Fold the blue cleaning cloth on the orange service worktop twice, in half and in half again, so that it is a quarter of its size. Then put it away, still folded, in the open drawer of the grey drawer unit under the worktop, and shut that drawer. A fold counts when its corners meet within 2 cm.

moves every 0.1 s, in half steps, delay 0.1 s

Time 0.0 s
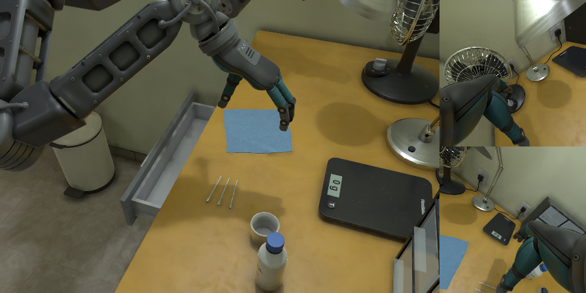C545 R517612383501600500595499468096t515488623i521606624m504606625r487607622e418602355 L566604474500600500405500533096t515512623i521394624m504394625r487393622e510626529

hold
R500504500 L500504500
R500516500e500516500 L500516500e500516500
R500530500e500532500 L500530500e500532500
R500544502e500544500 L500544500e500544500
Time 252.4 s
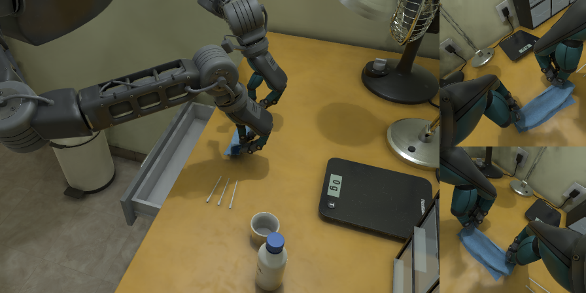C545 R516653405482597515598520490000t515542625i522549625m504551626r487547622e414612376 L525654432478597499410479538000t515468624i522454624m504456625r488453622e500627529

R511508496 L511508496499500498500
R507504497500500498500 L505504497499500498500
hold
hold
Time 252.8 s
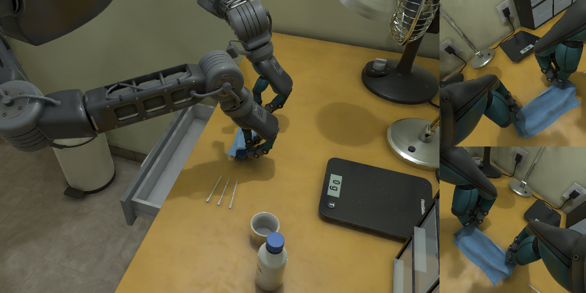C545 R519655404484598514598518490000t515542625i522549625m504551626r487547622e415612377 L528656431479598499410481538000t515468624i522454624m504456625r488453622e500627529

hold
R502496500497500495500 L504496501499500496500
R504490499496500491500 L506490499496500491500
R507482497493500484500 L509482496494500482500e507492512
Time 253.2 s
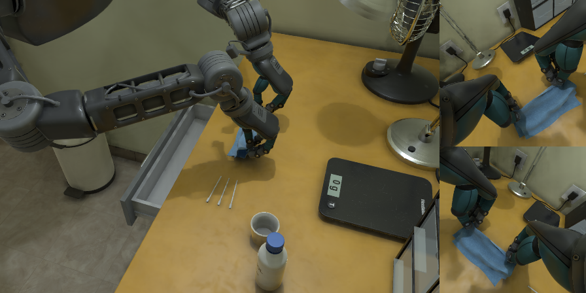C545 R520654404486598513598515490000t515542625i522549625m504551626r487547622e415612377 L529655431482598498409484538000t515468624i522454624m504456625r488453622e500627529

R512476495493500478500 L512476495491500477500
R516476493490500471500 L516472493490500473500
R518476492491500469500 L517476496490500471500
R520480494490500471500e480502489 L518480494491500469500
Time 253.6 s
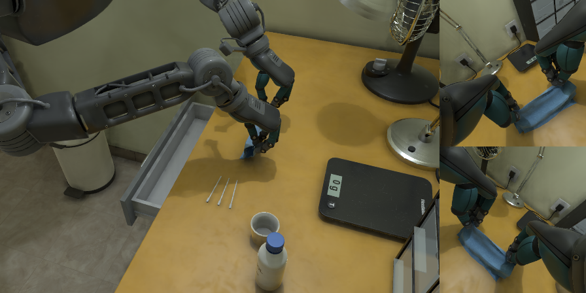C545 R523650402503600508599498489000t515542625i522549625m504551626r487547622e411613375 L532650430498600492408501539000t515467624i522454624m504456625r488453622e501626532

R520482492490500471500e482500490 L520482492491500469500
R522486493488500471500 L522484493490500471500
R520488492488500471500 L522486493488500471500
R517494496490500473500 L518490494490500473500
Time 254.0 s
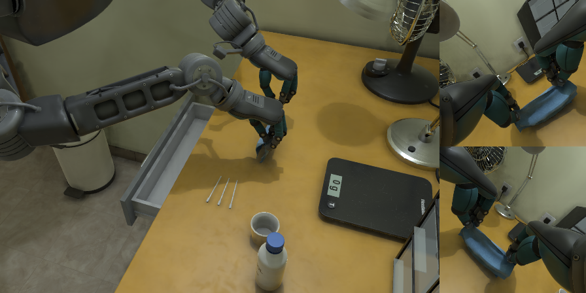C545 R529646400524597500597477490000t515542625i522549625m504551626r487547622e408613373 L537647428519597485411524538000t515467624i522453624m504456625r488453622e502626534

R513496497493500476500 L513492497491500477500
R504504499496500483500 L504496499495500485500m501501499
R493512503496500489500 L495500503496500489500
R483518504 L483504504
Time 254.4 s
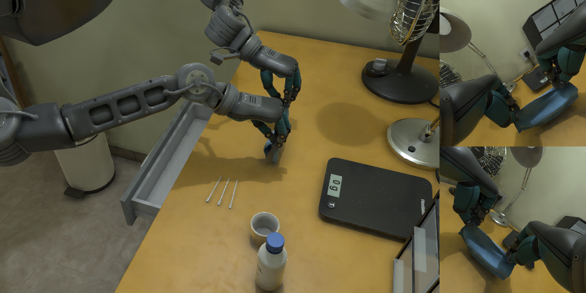C545 R531645400538592496592462492000t515542625i522549625m504551626r487547622e405617372 L539645427533592480415538537000t515467624i522453624m504455625r488453622e501628536

R476518507 L475508509
R471514510 L471506510e500502508
R469512511 L471508512
R469512511501500504500 L471506512503500505500
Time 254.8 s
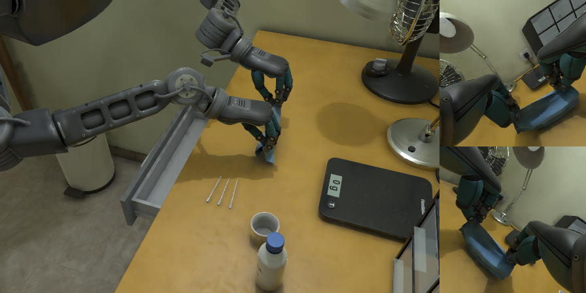C545 R526649401539592495592461492000t515542625i522549625m504551626r487547622e400620372 L534646429535592479416540536000t515467624i522453624m504455625r488453622e501629538

R471512510504500509500 L469508509504500509500
R471510508505500514500 L471506510505500514500
R473508508506500518500 L471506508506500518500
R473508510506500520500 L473504508506500520500
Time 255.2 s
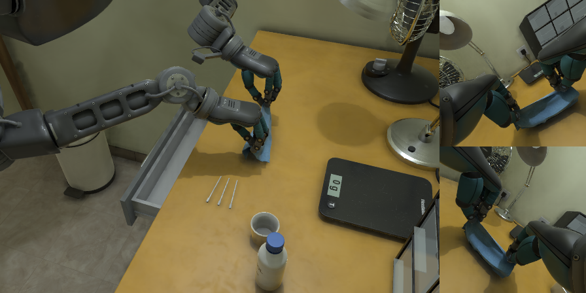C545 R519651404533594498594467491000t515542625i522549625m504551626r487547622e397620370 L528648431528594482413533537000t515467624i522453624m504455625r488453622e500630539

R475506509506500520500 L477504509506500518500
R482506506505500515500 L482504508505500514500
R489504504504500509500 L488504505504500509500
L494502501503500505500
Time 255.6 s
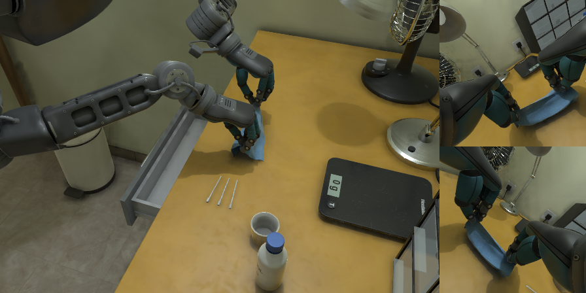C545 R515653406521598501597479490000t515542625i522549625m504551626r487547622e397618369 L523649433517597485410522538000t515467624i522453624m504455625r488453622e500631538

R498500500501500502500
hold
hold
hold
hold
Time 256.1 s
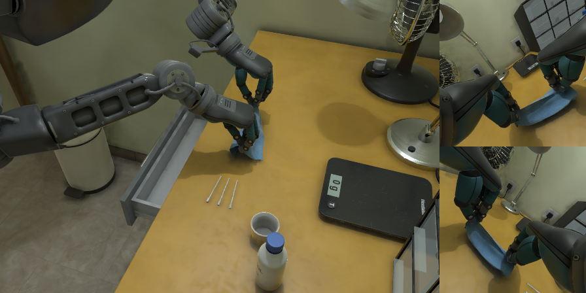C545 R514653406520598502598481490000t515542625i522549625m504551626r487547622e397618369 L523649433516598486410520538000t515467624i522453624m504455625r488453622e500631538

R493500503 L493498503
R485498505 L484496507
R469498509 L471496512
R460496513 L459496515e501502506
R451498517e466492486 L451494517e501502506
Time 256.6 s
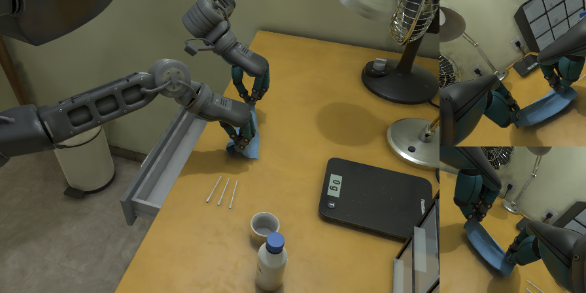C545 R511652407520598502598480490000t515542625i522549625m504551626r487547622e395617369 L520648434516598486410520538000t515467624i522453624m504455625r488453622e500631538

R448498519 L451494517e497506505
R446500518500500502500 L448498519501500502500e493510503
R446502518 L444500518e493510503
R446504518 L444500520501500502500e494510501
